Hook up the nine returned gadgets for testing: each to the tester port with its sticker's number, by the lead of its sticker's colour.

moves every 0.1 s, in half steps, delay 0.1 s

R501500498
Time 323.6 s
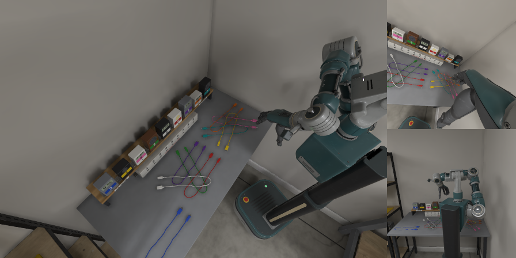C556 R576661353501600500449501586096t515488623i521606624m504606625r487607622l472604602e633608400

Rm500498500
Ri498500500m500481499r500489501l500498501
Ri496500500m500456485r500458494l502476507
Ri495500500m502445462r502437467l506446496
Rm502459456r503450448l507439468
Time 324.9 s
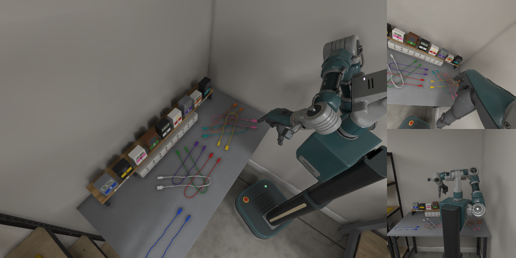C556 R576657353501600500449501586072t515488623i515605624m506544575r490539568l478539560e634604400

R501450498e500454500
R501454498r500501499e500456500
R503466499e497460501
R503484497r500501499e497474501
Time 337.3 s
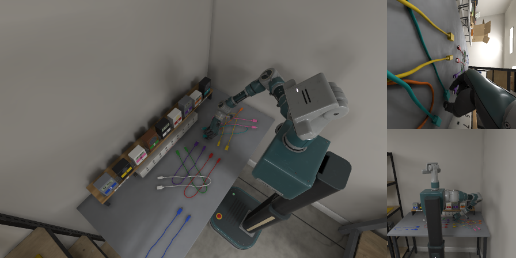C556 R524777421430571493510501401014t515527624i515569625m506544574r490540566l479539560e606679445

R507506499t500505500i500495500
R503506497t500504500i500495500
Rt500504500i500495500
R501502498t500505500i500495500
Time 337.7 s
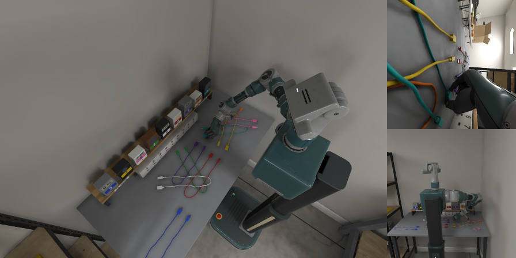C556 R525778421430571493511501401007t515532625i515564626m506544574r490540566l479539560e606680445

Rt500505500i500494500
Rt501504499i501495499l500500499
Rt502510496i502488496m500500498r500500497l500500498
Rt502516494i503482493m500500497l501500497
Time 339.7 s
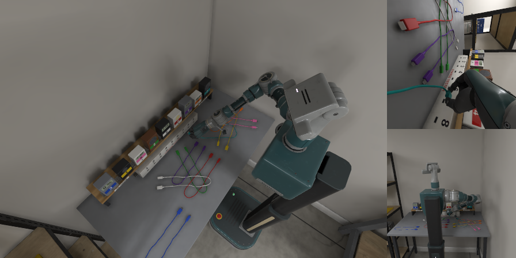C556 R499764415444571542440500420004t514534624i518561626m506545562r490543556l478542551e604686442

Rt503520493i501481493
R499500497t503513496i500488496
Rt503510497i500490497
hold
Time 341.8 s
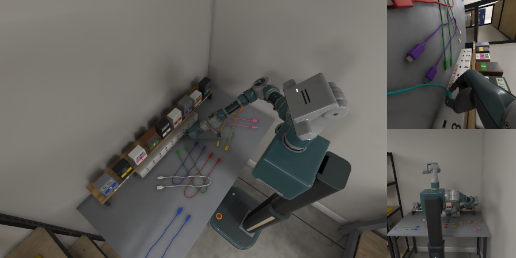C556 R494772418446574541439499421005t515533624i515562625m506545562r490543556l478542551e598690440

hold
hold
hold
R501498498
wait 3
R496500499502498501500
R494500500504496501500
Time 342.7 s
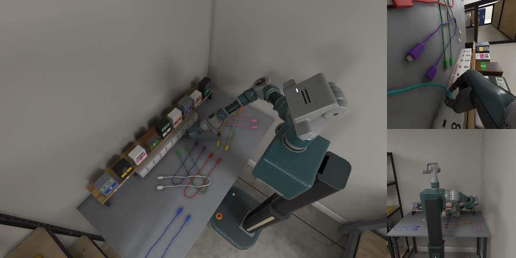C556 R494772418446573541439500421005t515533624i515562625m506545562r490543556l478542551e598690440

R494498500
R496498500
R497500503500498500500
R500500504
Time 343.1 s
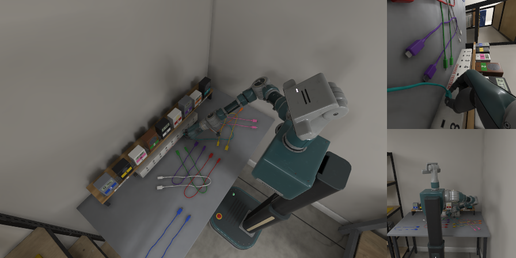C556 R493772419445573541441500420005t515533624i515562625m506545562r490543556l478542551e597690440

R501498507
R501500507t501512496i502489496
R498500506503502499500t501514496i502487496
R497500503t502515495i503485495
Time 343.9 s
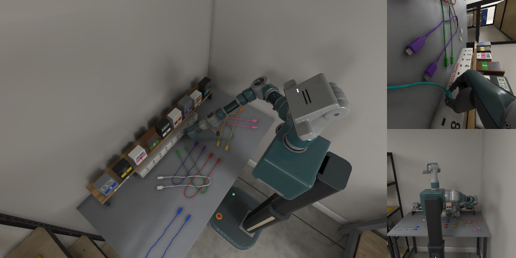C556 R493772420446573542440501420004t515534624i516562625m506545562r490543556l478542551e596689440

hold
hold
Rt502522492i503478492
R493498506500498500500t504532485i506468485m500500501
R490498509t504534483i506466483
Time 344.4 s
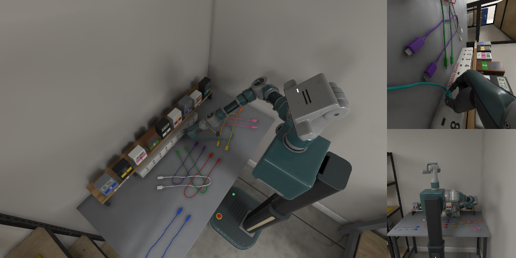C556 R493772420446573542440501420004t516534624i516561625m506545563r490543556l478542551e596689440

R489496511499498502500t504535483
R491494512499496502500
R489498511507496499500
R487502510514498491500
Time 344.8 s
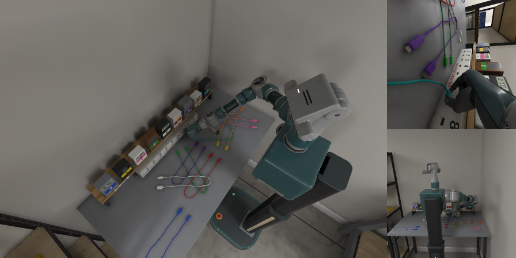C556 R492772420445573540442502418003t517535624i516561625m506545563r490543556l478542551e594687441

R487500512514500491500
R486494514
R490496515495502507500
R491500518484502513500t500533483i507466482m500500499
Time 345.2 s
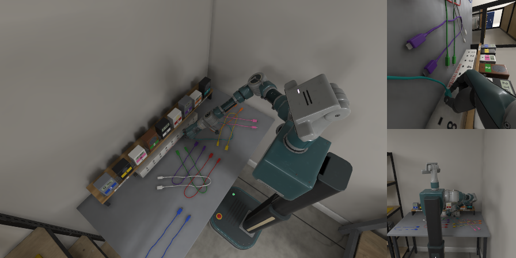C556 R491771420446573542443506418003t519535624i516561625m506545563r490543556l478542551e591684441

R493502519
R491496516501502503500
R488498513512502496500t500532485
R486500514516502493500
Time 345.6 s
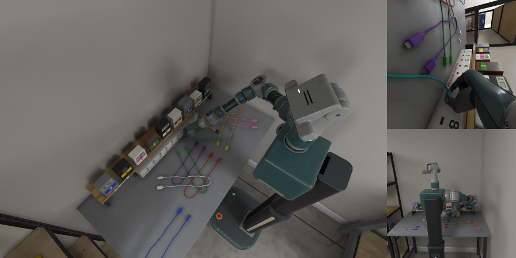C556 R491771421445573540443502418002t518536623i516562625m506545562r490543556l478542551e593686441

R488500514508502497500
R490498515499502502500t502533483
hold
R490498515
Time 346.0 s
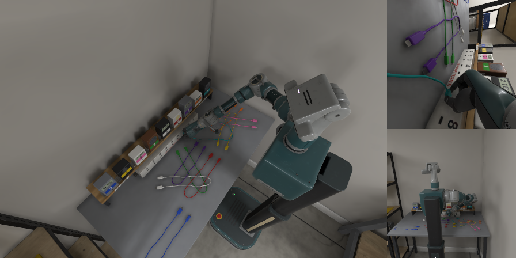C556 R491772421446573541444504418002t518536624i515562625m506545562r490543556l478542551e591685441

R490498515
hold
R498500499500500500500
R498500499499504502500
R499500502499506502500
R500500500499506502500
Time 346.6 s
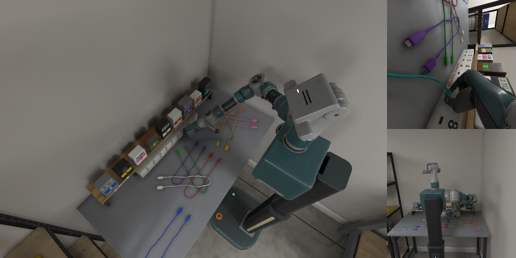C556 R491772421446573541443503418002t518536624i515562625m506545562r490543556l478542551e592686441

R503500499
R503500497499504502500
hold
hold
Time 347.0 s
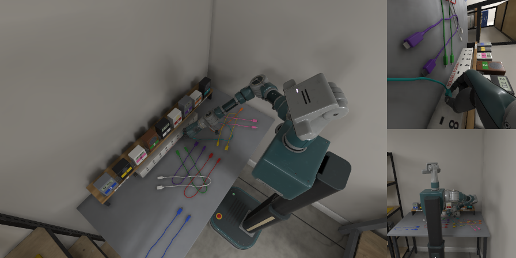C556 R491772421446573542441502420002t517536624i515562625m506545562r490543556l478542551e594687441

hold
Rt501517493i503481493
Rt501500500i500499500
Rt500499500i500501500
Rt500499500i500501500
Rt500498500i500501500
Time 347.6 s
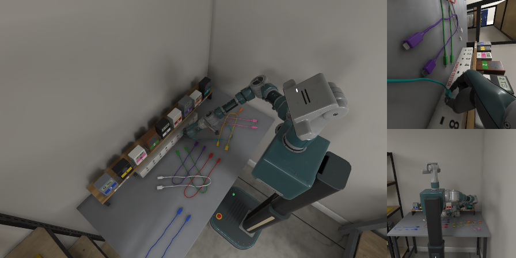C556 R492772421446573542440502420006t517534624i515565626m506545562r490543556l478542551e594687441

Rt500498500i500501500
Rt499490500i500507499m500499504r500498504l501498502
Ri500508499r500499503l500499503
Ri500505500m500499508r500498507l501498506
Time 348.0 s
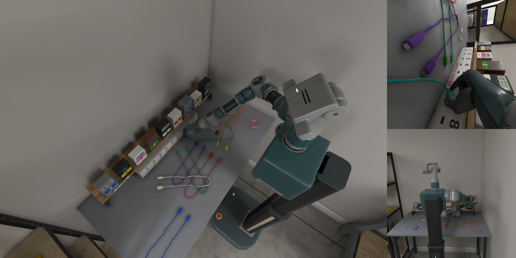C556 R492772421446573542440502420013t516529624i515569625m506544564r490542558l478541552e594687441

Rt499497500i500499500m500499507r500500504l500499504
R506488491m500500506r500500504
R518468481i500498500m500499503r500500502l500500502
R541448467m500500502r500500502
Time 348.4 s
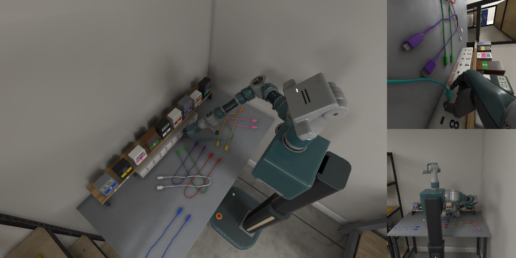C556 R492770420446573542440502420018t515524624i515571625m507543572r490541563l478540557e596686442

R566434449r500500502l501500502
R578434439499500502500m500501501
R576442440r500499501
R555462455l500500501
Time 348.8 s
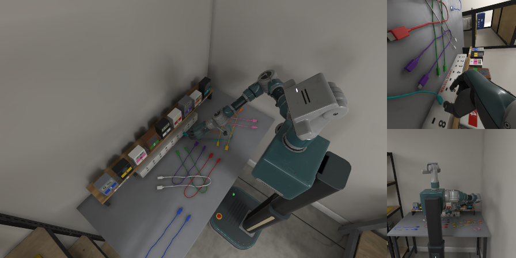C556 R506757410446573542440501420018t515524624i515571625m507543574r490541565l479540559e609680444

R523484479r500499501
R502498494
hold
hold
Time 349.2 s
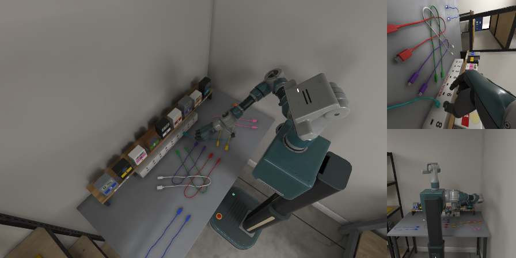C556 R511754406446573541440501420018t515524624i515571625m507544574r490540566l478539560e612680445

R501498496499500502500
B499501500
B493507501
B483518502
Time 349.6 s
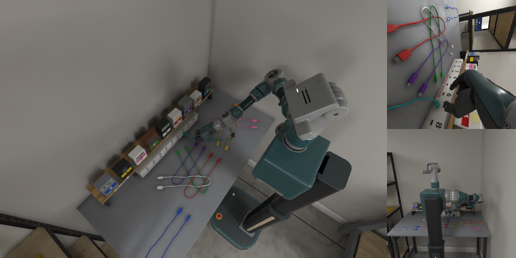C556 R511754405445573541440500420018t515524624i515571625m507544574r490540566l478539560e612680443

B474528504
B472532504
B476527503
B487515501
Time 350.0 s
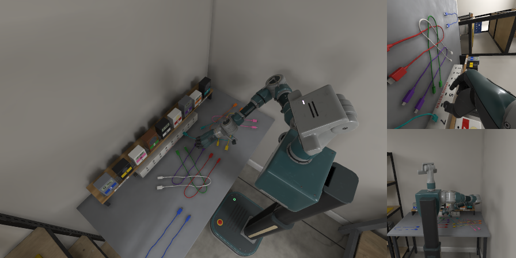C556 R511753388445573541441501419018t515524624i515571625m507544574r490540566l478539560e612680427

hold
hold
hold
hold
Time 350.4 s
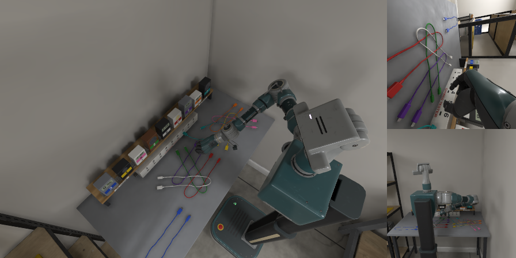C556 R511754387445573540441500419018t515524624i515571625m507544574r490540566l478539560e612680426

hold
hold
hold
hold
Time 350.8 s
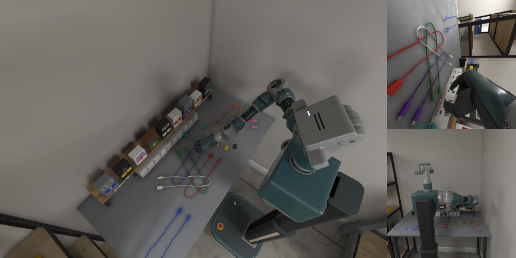C556 R511754386445573541441500419018t515524624i515571625m507544574r490540566l478539560e612680426

R499502504500514500500
R495502507500528500500
R492504510500546500500
R487506516501560503500
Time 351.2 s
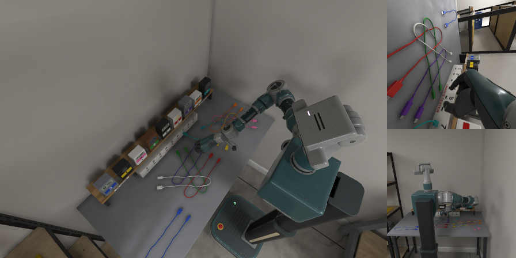C556 R511754388451573548431500428018t515524624i515571625m507544574r490540566l478539560e611686424

R487510521501570503500e463562474
R486512525502574501500
R483516526502574501500
R485522526500574500500
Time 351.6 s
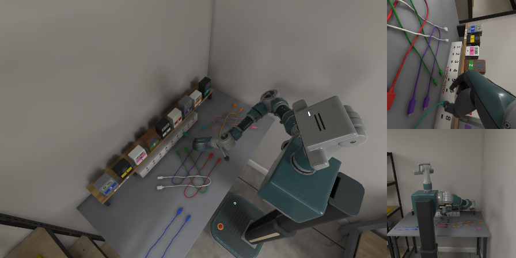C556 R509757394480572566404500471018t515524624i515571625m507544574r490540566l478539560e601699418

R487524527502574501500e431554453
R487528527503574499500e426548449
R485530526503572499500e430544444
R486528525503566499500e438536445
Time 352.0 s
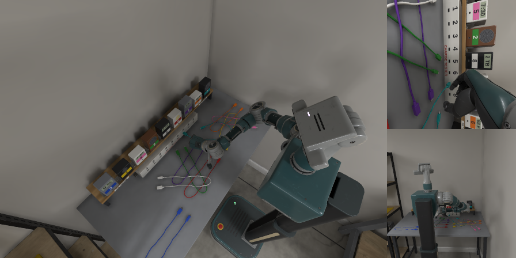C556 R508762400517572568403500524018t515524624i515571625m507544574r490540566l478539560e587710407

R490522520503550499500e452524457
R495514513502534501500e466514471
R498506506500518500500
hold
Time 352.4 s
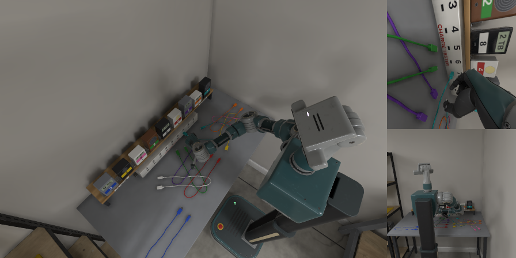C556 R507766404538571559416500554018t515524624i515571625m507544574r490540566l478539560e580714401

hold
hold
hold
R498498499
hold
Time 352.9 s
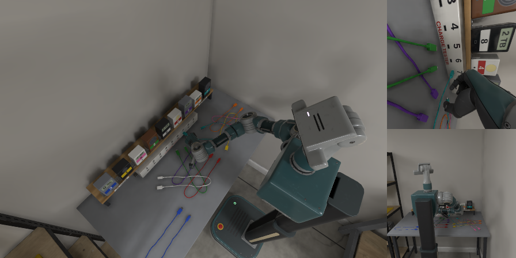C556 R507767404539571559416500555018t515524624i515571625m507544574r490540566l478539560e579714400

hold
hold
R503520493502498501500
R504540489502494501500
R504546489
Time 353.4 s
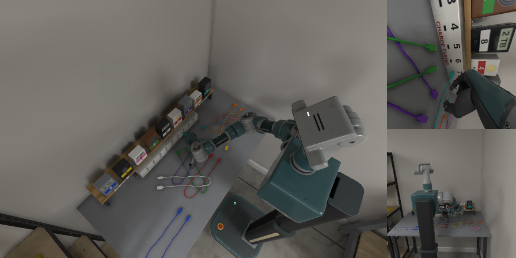C556 R507769403538571560416500554018t515524624i515571625m507544574r490540566l478539560e580715399

R503540493
R502524494500498500500
hold
hold
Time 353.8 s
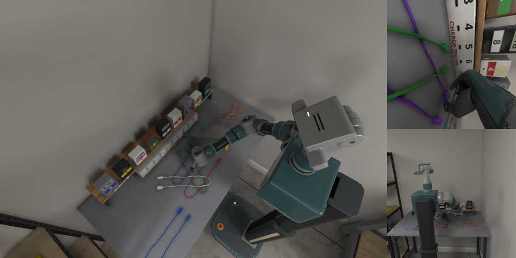C556 R507776402537571560415500552018t515524624i515571625m507544574r490540566l478539560e581717398

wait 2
Rt500501501i500497500
R501502498t500503501i500495500
R501506498t500504500i500495500
R499506497t500505500i500495500
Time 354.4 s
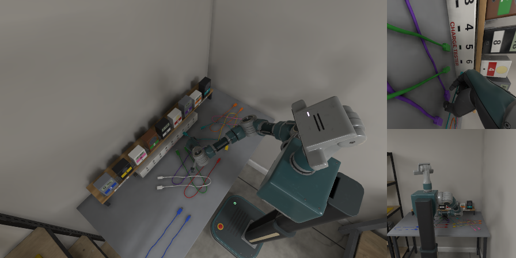C556 R507777403537571560415500552015t515525625i515567625m507544574r490540566l478539560e581717397

R499506497t500505500i500495500
Rt500504500i501495500
Rt500505500i500494500
Rt501506500i501494500
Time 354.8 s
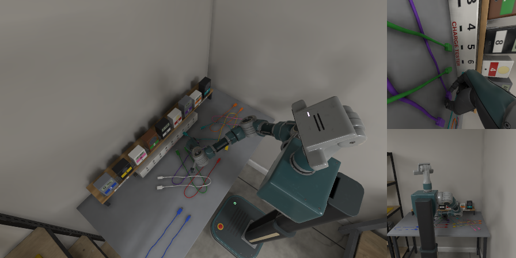C556 R507778402537571560415500552008t514530625i515562626m507544574r490540566l478539560e580717397

Rt501501500i500497500
R501502498t501508497i501492497m500500499r500500499l501500499
Rt502514495i502486494m500500497r500500497l501500497
Rt503519493i504482492
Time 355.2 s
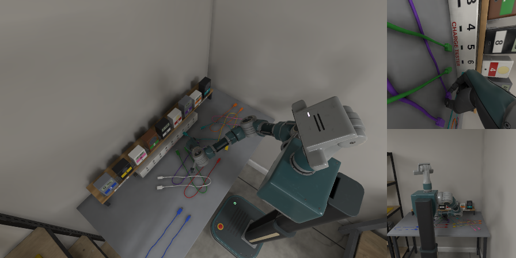C556 R507778403537571561415500552005t514531624i515560626m507544574r490540566l479539559e580717397

Ri503482493m500500497r500500497l501500497
Rm500500497r500500497l501500498
Rt502517495m500500497l501500498
R501496498t503519493i504480492m500500497r500500497l500500498
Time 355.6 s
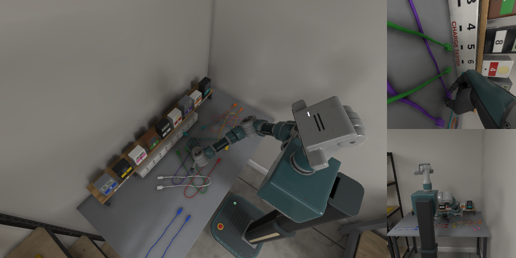C556 R507778403537571561415500552004t514533624i516560625m507544570r490540562l479540556e580717397

R501482498t503521492i504478491m500500497l500500498
R502464501500496500500t502518494i503481493m500500497r500501497l500500498
R505450509500484500500t502511497i501487496m500500497r500501497l500501498
R511444522501468498500t502509498i502489497m500500497l500501498
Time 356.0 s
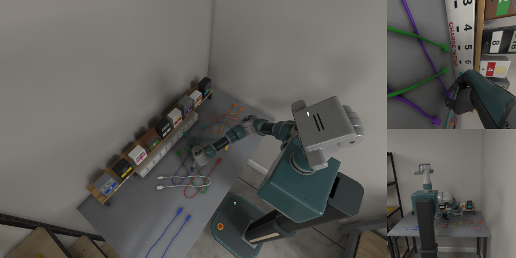C556 R507773403535571561413500550004t514533624i516560625m507544566r490540559l479540553e583715401

R516452536503452499500r500501498
R517466548502440501500t501511497i501488496m500501498l500501499e586438575
R520478551500434500500r500502499e596428573
R520484551500432500500t502514495i502487495e598424561
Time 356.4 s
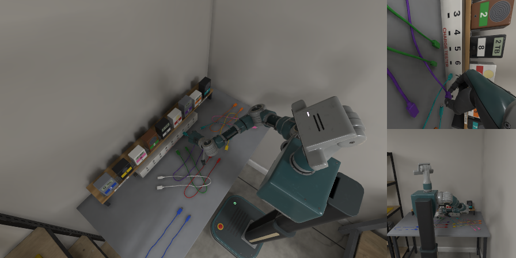C556 R509764412511570570401500515005t515532624i516560625m507545563r490541556l478541551e599703416

R520492551500430500500t502517494i503484494
R520496553500430500500t502519494i503482493
R520502553500432500500t502520493i503480492
R519504555500432500500t503522492i504478491
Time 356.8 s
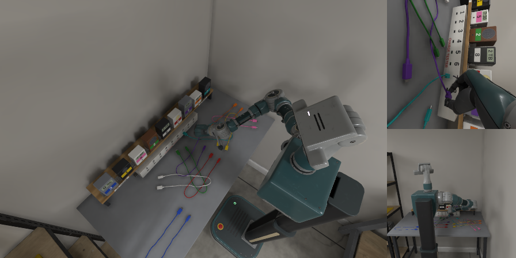C556 R512763423476571567406501466005t515532624i516559625m507545563r490543556l478541551e617689423

R519506555498434499500
R518506552498440499500
R513504542500454500500i495478490
R509502527500468500500t508516495i492481491
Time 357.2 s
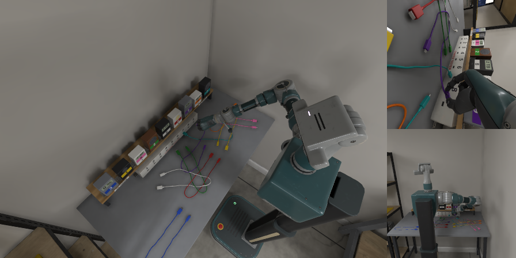C556 R515764434449571549431500428001t511536623i527557625m507545562r490543556l478541551e620679426

R504502510501482498500t510514496i494482492
R501500503501494498500t510510498i501491497r499501499
Rt504511497
Rt500511497
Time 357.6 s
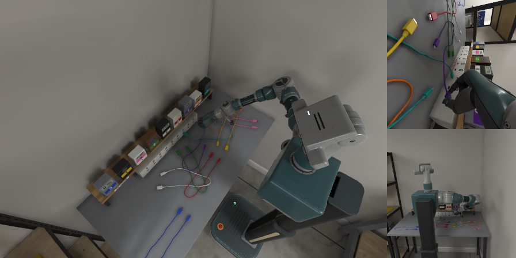C556 R515764437445571543439501421006t519531625i516559625m507545562r490543556l478542551e618677427

Rt498511497
hold
R501498496
hold
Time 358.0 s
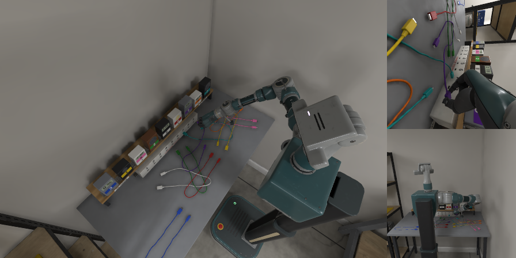C556 R515764437445571543439501421006t517532624i516560626m507545562r490543556l478542551e618677427

R501498496
hold
hold
R498514499503494499500t499510497
R494528500506488496500
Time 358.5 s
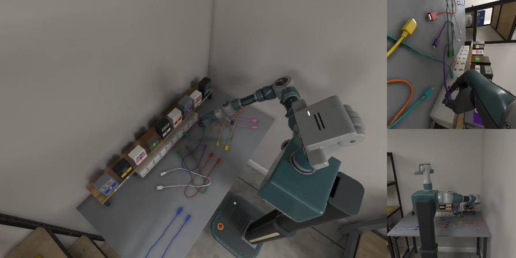C556 R515764436445571543439501421006t517532624i516560626m507545562r490543556l478542551e617678427

R488532504508488497500t498509497
R484526507508488497500
R486516507i501491497
R489504506
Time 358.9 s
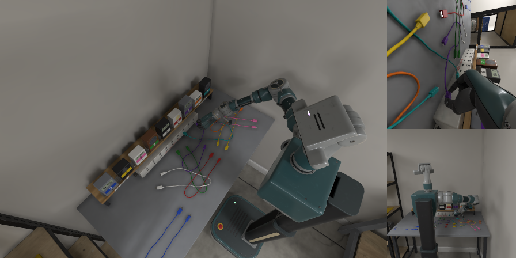C556 R513771438443571542446506416006t515532624i516560625m507545562r490543556l478542551e611680426

R495500502
hold
hold
hold
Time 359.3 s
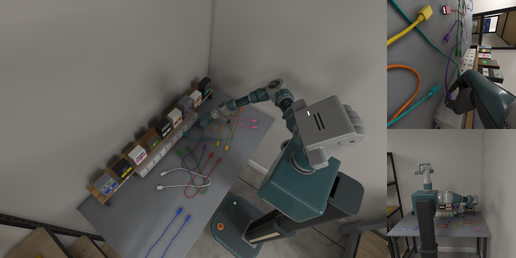C556 R512771439443571542447506416006t515532624i516560625m507545562r490543555l478542551e610681426

R499498497500502504500
R498498499499502508500
R497500501500502506500
R497498503
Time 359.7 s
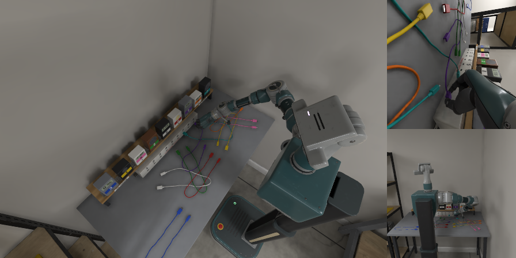C556 R511771439441569542445504416006t515532624i516560625m507545562r490543555l478542551e612683425

R497498501
R501498503
R503500503
R502500505
